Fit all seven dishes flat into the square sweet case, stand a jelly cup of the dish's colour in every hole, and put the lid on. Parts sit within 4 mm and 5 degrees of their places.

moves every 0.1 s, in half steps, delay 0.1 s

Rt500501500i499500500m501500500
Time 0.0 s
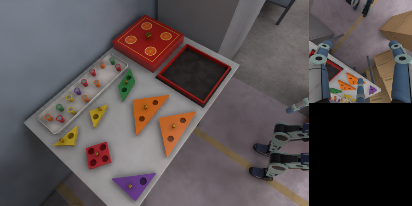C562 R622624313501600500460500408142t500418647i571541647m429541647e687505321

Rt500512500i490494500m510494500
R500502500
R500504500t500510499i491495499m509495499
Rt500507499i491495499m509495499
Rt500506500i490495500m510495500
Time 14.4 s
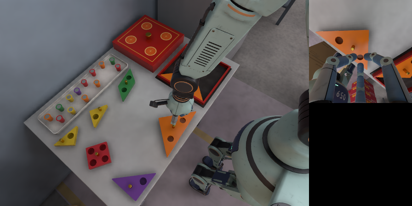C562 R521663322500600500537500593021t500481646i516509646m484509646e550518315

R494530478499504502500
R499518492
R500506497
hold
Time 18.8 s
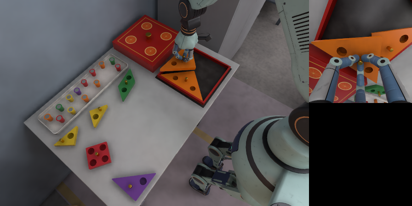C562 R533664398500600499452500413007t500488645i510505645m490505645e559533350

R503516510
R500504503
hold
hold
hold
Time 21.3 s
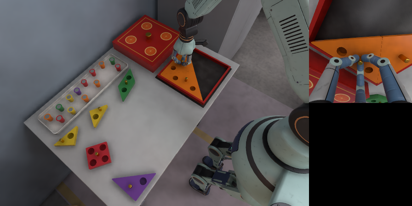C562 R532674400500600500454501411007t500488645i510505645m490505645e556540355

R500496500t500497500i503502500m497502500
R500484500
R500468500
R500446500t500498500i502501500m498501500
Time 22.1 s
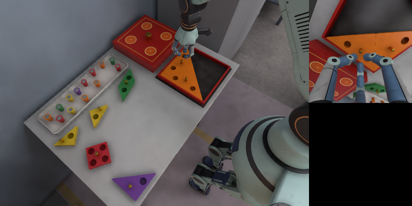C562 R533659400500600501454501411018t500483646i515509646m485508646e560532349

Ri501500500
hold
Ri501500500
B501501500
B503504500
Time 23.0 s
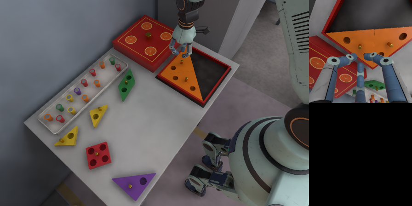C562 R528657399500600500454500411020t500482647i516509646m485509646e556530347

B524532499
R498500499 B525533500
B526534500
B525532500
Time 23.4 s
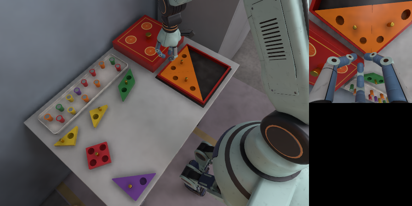C562 R512657394500600500454500411020t500482647i516509646m485509646e540530342

B522529500
B519525500
B515520500
B510514500
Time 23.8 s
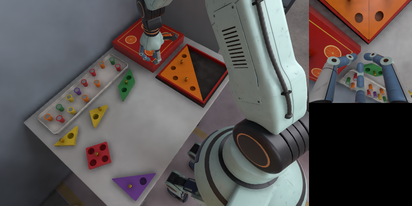C562 R496658390500600500454500411020t500482647i516509646m485509646e524530338

B505506500
hold
hold
hold
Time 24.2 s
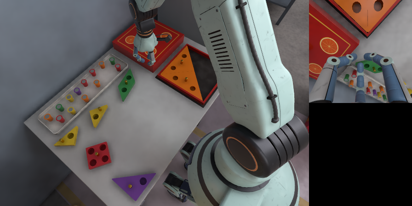C562 R491658388500600500454500411020t500482647i516509646m485509646e519530337

hold
hold
hold
R490500490
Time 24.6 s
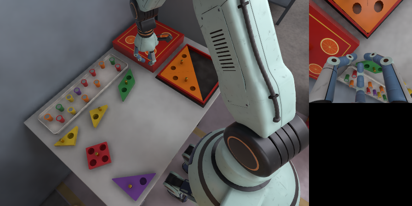C562 R492657389500600500454500411020t500482647i516509646m485509646e520530337

R476502475500502500500
R456504455500506500500
R439504438500512500500
R429504428500516500500
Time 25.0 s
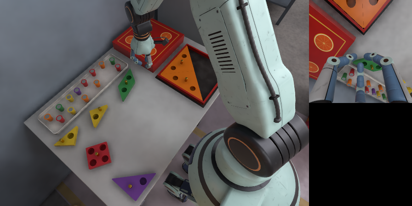C562 R487658383500600500452500412020t500482647i516509646m485509646e517530334

R427506424499518502500
R427506424499520502500
R429504425499520502500
R427504424499520502500
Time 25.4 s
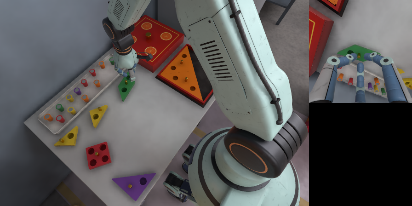C562 R471659367500600501441501419020t500482647i516509646m485509646e509529327

R424506424497520500500
R426506425497522500500
R429506425499520502500
R429504425499520502500
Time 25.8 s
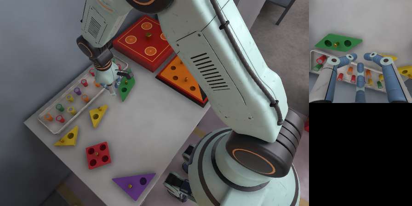C562 R455660351501600500429500430020t500482647i516509646m485509646e501531319

R427504424499520502500
R427506424499520502500
R426504425499520502500
R426504425499520502500
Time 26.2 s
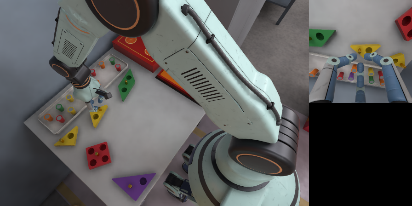C562 R439661334500600500419500441020t500482647i516509646m485509646e493534311

R427504424498520499500
R429506425498520499500
R429508425499520502500
R431514429499516502500
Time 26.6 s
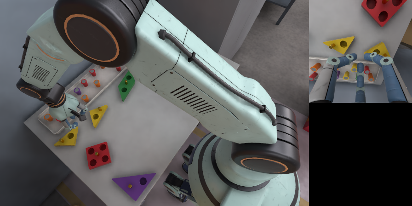C562 R423662318501600500411501455020t500482647i516509646m485509646e485541303

R437520434499512502500
R456526455
R476524475
R492514491
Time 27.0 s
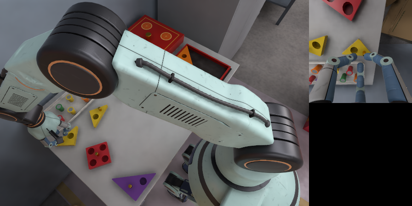C562 R410666304501600500407501463020t500482647i516509646m485509646e477549296

hold
hold
hold
hold
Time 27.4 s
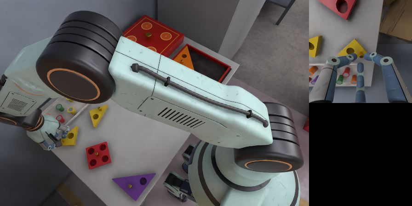C562 R409668303501600499407500463020t500482647i516509646m485509646e476551296

R498510499
R497522500t500501500i499500500m501500500
R497532500t500504498i495497498m505497498
R500536500t500505500i496498500m504498500
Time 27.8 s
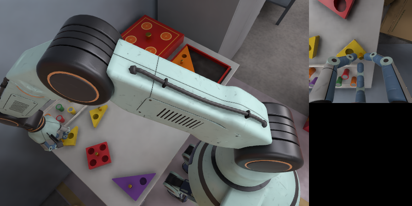C562 R409671303501600499407500463019t500482647i516509646m485509646e475553296

R500530500m504498500
R498516499t500503501i498499501
R500508500t500504500i496498500m503498500
Rt500502499i497498499m503499499
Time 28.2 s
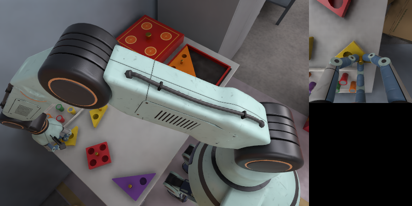C562 R409676303500600499407500463011t500487646i512507647m489506646e474556296

Rt500506497i492495495m509495495
R500506500t500510494i486492491m514492491
R500490500t500511494i485492491m515492491
R503470502m514492491
R514442511500502500500
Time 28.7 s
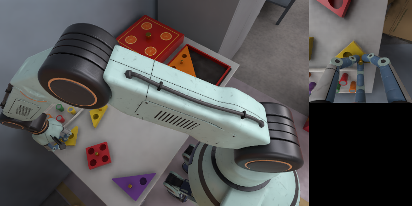C562 R408675303501600499407500463007t500489645i511506646m490505645e474556296

R529426524
R551438545500508500500
R571464562500514500500
R582484571500520500500
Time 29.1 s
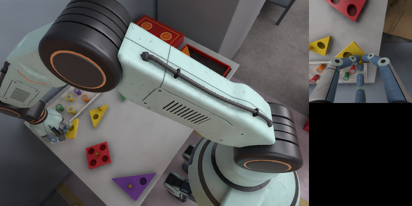C562 R415662308500600499406500466007t500489645i511506646m490505645e481544299

R585494570500524497500
R585500570500528497500
R582500571501528498500
R582500571501528498500
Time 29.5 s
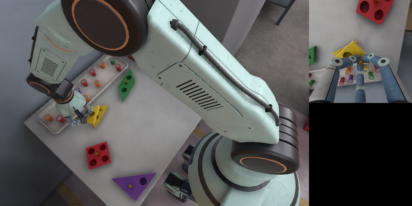C562 R433660323500600499402500483007t500489645i511506645m490505645e491535306

R584500572501528498500
R584500572501528498500
R584500572501528498500
R585500570501530498500
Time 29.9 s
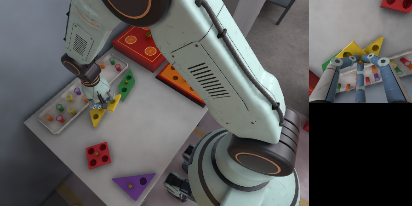C562 R451660339500600499400500504007t500489645i511506645m490505645e499530314

R585500570500530500500
R582500571500528500500
R584500572501528498500
R584500572501528498500
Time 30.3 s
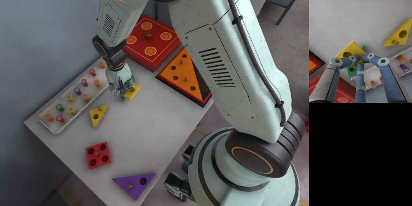C562 R469660354499600499403500526007t500489645i511506645m490505645e508527322

R584500572501528498500
R585500570500528497500
R583500569500528497500
R584500572501528498500
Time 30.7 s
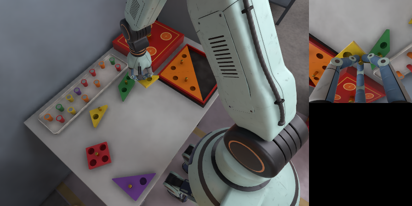C562 R488660370500600499411500546007t500489645i511506645m490505645e517526329

R584498572501528498500
R583498569501528498500
R583500569501528498500
R584500572501528498500
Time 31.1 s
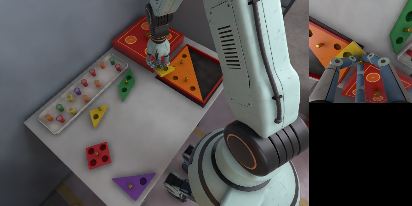C562 R506660385500600499423501564007t500489645i511506645m490505645e525528337

R585500570501528498500
R583500569501528498500
R583500569501528498500
R585502570501526498500
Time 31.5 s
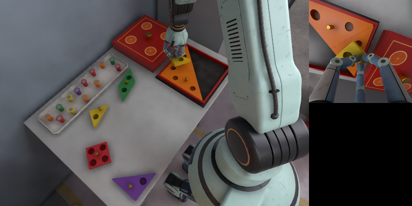C562 R524660400500600499438501578007t500489645i511506645m490505645e534531345

R582506571503524500500
R577516567503518500500
R570526560501512498500
R549532538
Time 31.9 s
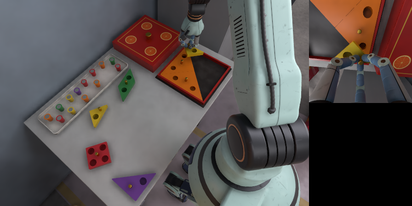C562 R542662416500600500453500588007t500489645i511506645m490505645e544538354

R521532518
R505518506
R500506500
hold
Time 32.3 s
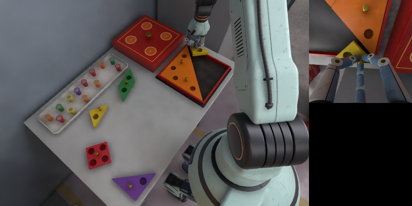C562 R549668421500600499455501589007t500489645i511506645m490505645e547545359

hold
hold
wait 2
R497500500500502500500
R493502500
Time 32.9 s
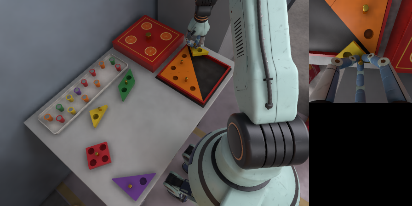C562 R549668421501600500455500589007t500489645i511506645m490505645e547544359

R490504500
R493508500
R497510500m514494492
R500510500
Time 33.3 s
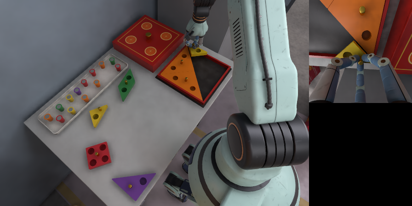C562 R547669421501600500455500589007t500489645i511506645m490505645e546545359

R500510500
R502512501
R500512503
R499510504
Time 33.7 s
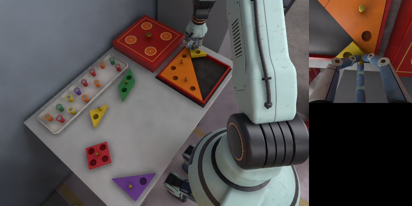C562 R547671421501600500455501590007t500489645i511506646m491505645e546547360

R498510503
R499510502
R500510500
R500508500
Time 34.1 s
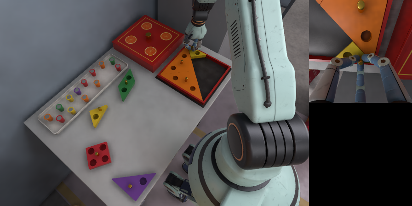C562 R547674422501600500455501590007t500489645i511506646m491505645e546549361

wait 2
Rt500506497i491495495m510495495
R500500500t500501499i498499499m502499499
Rt500498500i501501500m499501500
R500496500t500497500i503502500m497502500
R500484500t500497500i503502500m497502500
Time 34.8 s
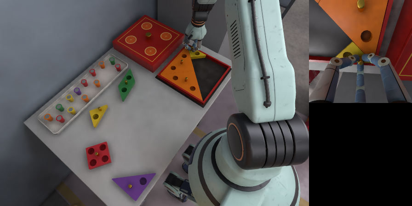C562 R547674422501600500455500590009t500488646i512506646m490506646e546549361

R497468498
R477452481t500498500m498501500
R455444459t500497501i501501501m498501501
R436458442i501501501m498501501
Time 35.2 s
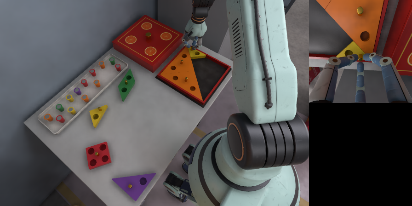C562 R545668420501600500456500590015t500485646i514508646m487508646e545544358

R424478434499502502500
R420492431t500499500
R419498428t500499500i501500500m499501500
R422500425497502500500
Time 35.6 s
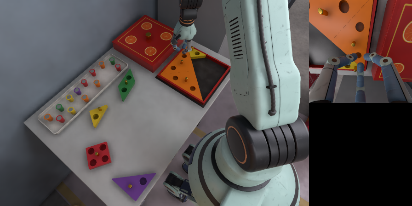C562 R529662407500600500456500590019t500482646i515509647m485509647e537534349

R424500424
R425500422500502500500
R428500422
R429500418499502502500
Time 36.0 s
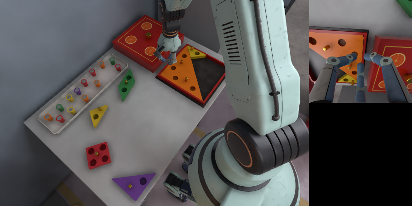C562 R513662390501600500457500591021t500482646i516509647m484509647e528529340

R433500416
R435500412
R439500410
R446500408499502502500
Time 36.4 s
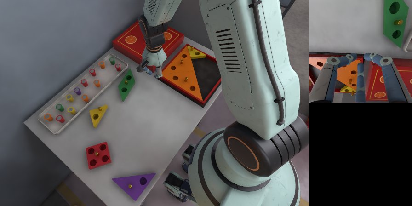C562 R498662372501600500458500591021t500482646i516509647m484509647e521525331

R450500406
R455500402
R459500400497502500500
R465500397
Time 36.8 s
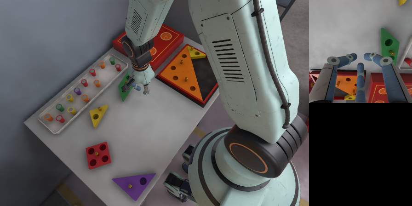C562 R487662351501600500459500591021t500482646i516509647m484509647e515522321

R470500396
R475500397499502502500
R480500396
R484500394
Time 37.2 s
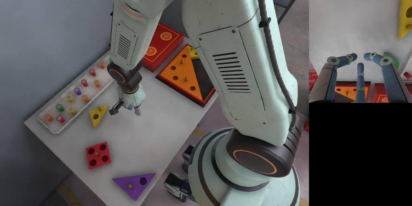C562 R480662329501600500461500592021t500482646i516509647m484509647e511519310

R488500392497502500500
R492500390
R495500392
R496502390
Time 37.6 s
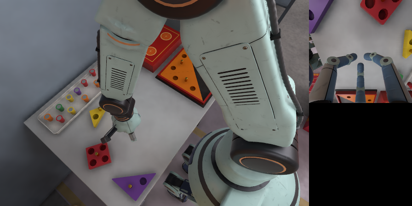C562 R478662305501600500462500592021t500482646i516509647m484509647e508518299

R499502390497502500500
R502502390
R505506392
R507516396
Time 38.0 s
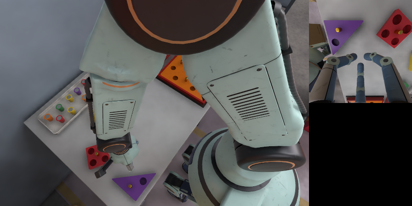C562 R478662282500600500463500593021t500482646i516509647m484509647e506517287

R506526408497502500500
R502532437
R502532467
R501520488
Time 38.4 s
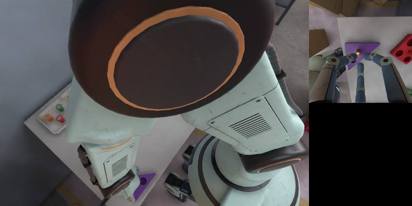C562 R479666263500600500463500593021t500482646i516509647m484509647e501520276

hold
R500500500500500500500
hold
hold
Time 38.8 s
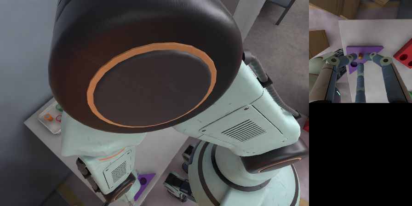C562 R479669261500600499463501593021t500482646i516509647m484509647e499522275

hold
R503502502
R504504505
R502510504
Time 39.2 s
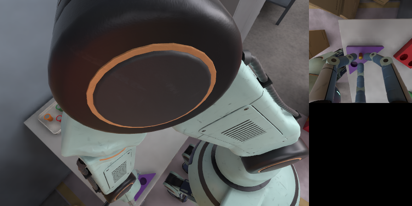C562 R479669262500600499464501593021t500482646i516509647m484509647e499522275

R502518501
R500526500
R500528500t500505500i495498500m504497500
R500522500
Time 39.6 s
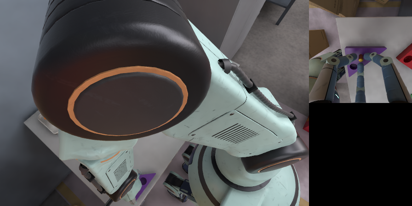C562 R479673262501600499463501593021t500482646i516509647m484509647e496525274

R500514500t500505500i495498500m504497500
Rt500505500i496497500m505497500
Rt500503499i495497498m505498498
Rt500507496i489494494m510495494
